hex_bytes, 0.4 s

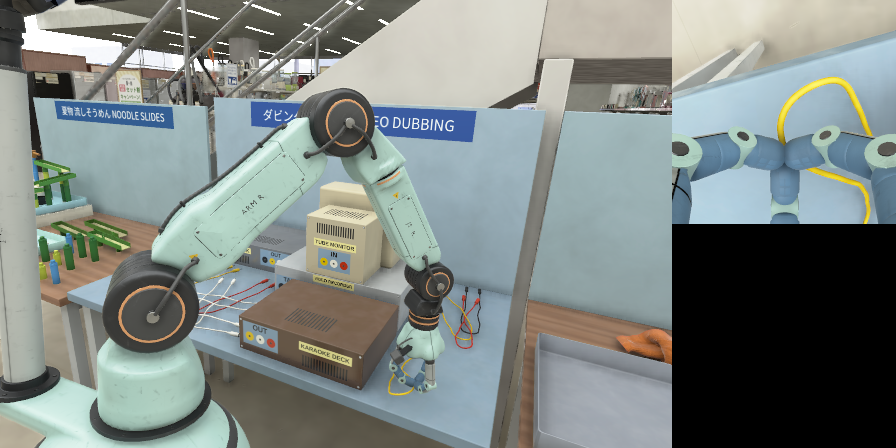R 190 568 711, 0 100 -1, -32 0 95, 1, tips 0 -8 133, 7 4 134, -7 5 134. Base. Camera 622, 1 29 96, 100 -4 0

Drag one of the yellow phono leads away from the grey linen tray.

7DA84D6E47D97FA7FFFF3800800800800800800800800800800800800
